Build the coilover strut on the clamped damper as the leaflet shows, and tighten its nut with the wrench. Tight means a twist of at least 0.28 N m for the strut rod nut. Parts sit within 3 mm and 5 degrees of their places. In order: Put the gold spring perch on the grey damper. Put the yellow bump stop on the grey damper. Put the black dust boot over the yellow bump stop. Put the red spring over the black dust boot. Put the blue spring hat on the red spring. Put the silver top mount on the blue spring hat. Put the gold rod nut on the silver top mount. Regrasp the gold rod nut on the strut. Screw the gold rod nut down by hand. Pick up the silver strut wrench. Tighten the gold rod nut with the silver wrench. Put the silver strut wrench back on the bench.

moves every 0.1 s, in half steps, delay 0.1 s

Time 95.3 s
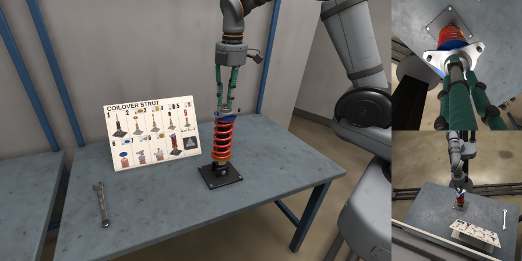C531 R527571422500600501449499586028e570482383

R500500500498410499500
R500500500498450499500
hold
hold
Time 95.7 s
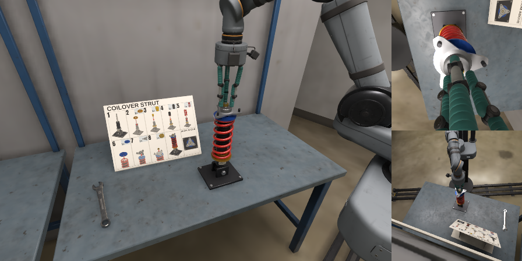C531 R527571422500600500413500549028e571483384

hold
R500500500500502500487
hold
hold
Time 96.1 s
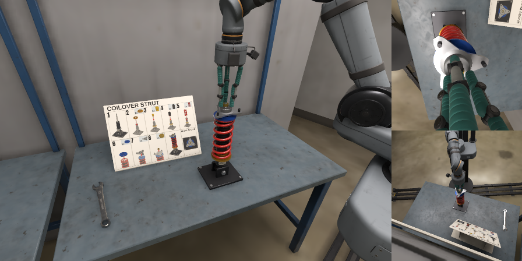C531 R527571422500600500413500549026e571483384

hold
hold
hold
R500500500500516500500
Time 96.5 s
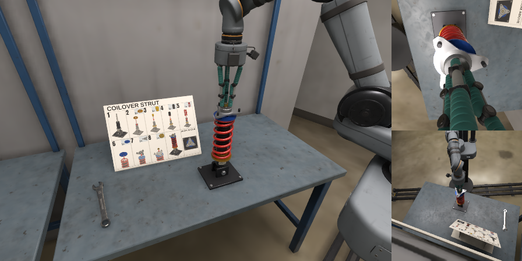C531 R527571422500600500413500549018e571483384

R500500500500556500500
R500500500499592502500
R500500500500606503500
R500500500499606502500
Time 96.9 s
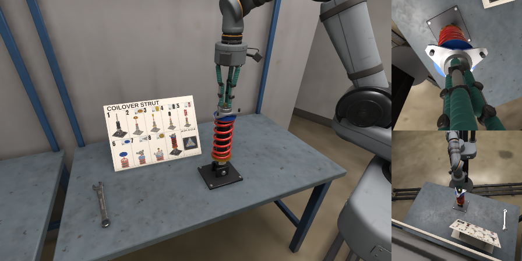C531 R527571422500600500446500584018e570483383

R500500500499606502500
R500500500500606500500
R500500500500606500500
R500500500499608502500
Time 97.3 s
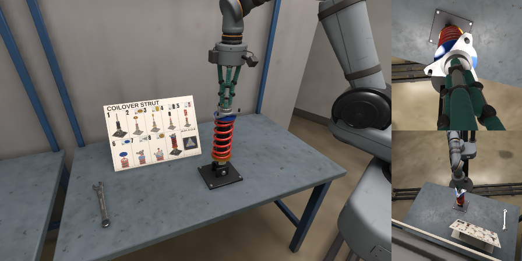C531 R527571422500600501523499597018e569482382

R500500500499608502500
R500500500499606502500
R500500500500606500500
R500500500500606500500
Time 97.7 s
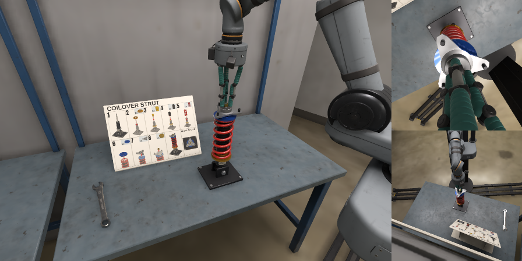C531 R527571422500600500586500550018e567482380

R500500500500606500500
R500500500500606503500
R500500500500606503500
R500500500500608500500
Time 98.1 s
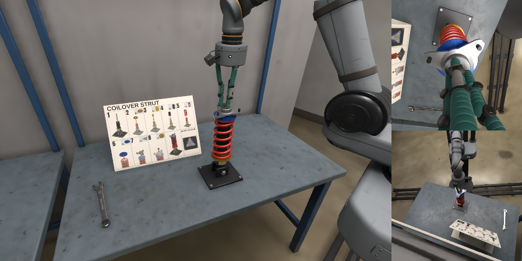C531 R527571422499600501596501473018e566482378

R500500500498606499500
R500500500499606502500
R500500500499606502500
R500500500500608500500
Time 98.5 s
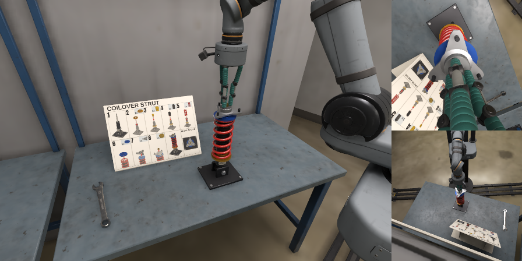C531 R527571422500600500556500417018e564482377

R500500500500608500500
R500500500500606500500
R500500500500606500500
R500500500500606500500
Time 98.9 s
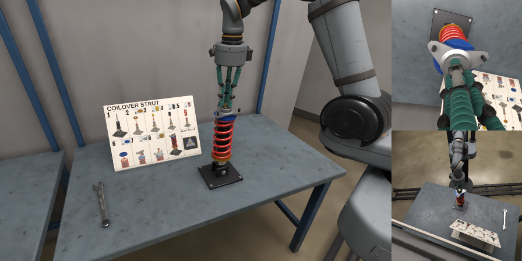C531 R527571422500600500469500405018e561483375

R500500500499606502500
R500500500499590502500
R500500500500550500500
hold
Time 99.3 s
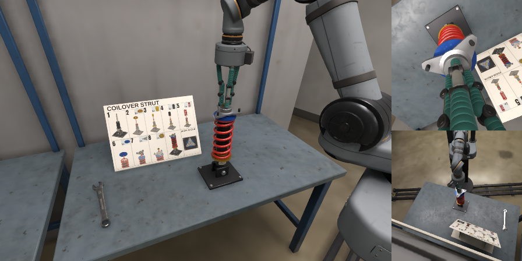C531 R527571422500600500415500448018e560484374

hold
R500500500500500500510
hold
hold
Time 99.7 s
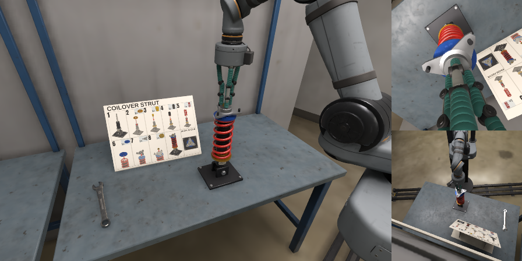C531 R527571422500600501414500450022e560484373

hold
R500500500500496500500
R500500500500462500500
R500500500500422500500
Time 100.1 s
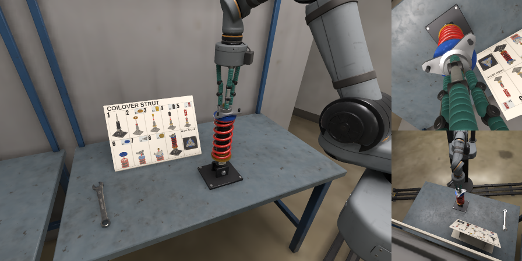C531 R527571422500600501416500446028e560484373

R500500500501400498500
R500500500501394498500e514492512
R500500500500392500500
R502500501500394500500
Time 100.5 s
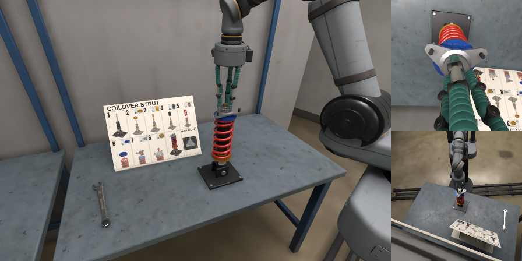C531 R527571422500600501476501403028e561483375

R503500500500394500500
R500498500500394500500
R500500500500394500500
R500500500501394498500
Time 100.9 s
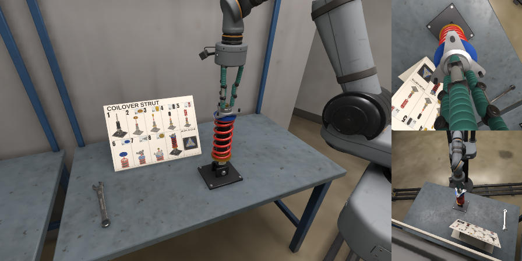C531 R527571422500600501553501415028e564482377

R500500500501394498500
R500500500500394500500
R500500500498394499500
R502500501500394500500
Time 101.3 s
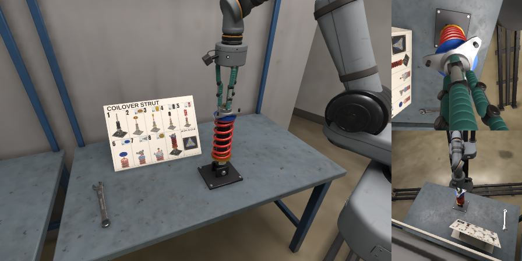C531 R527571422500600501598500479028e566481378

R500500500500394500500
R500500500500394500500
R499500502501394498500
R500500500501394498500
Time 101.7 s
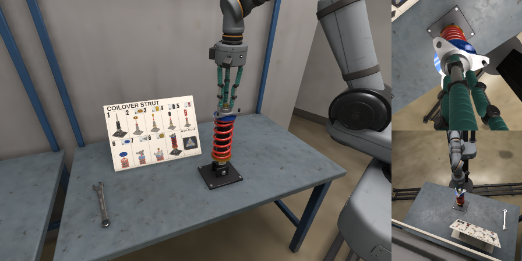C531 R527571422500600501583500556028e568482380

R500500500498394499500
R500500500498392499500
R500500500500394500500
R500500500500394500500
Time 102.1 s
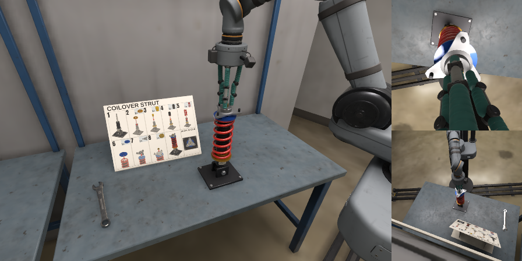C531 R527571422500600500517500599028e569482382

R500500500501394498500
R500500500501394498500
R500500500500394500500
R500500500500396500500
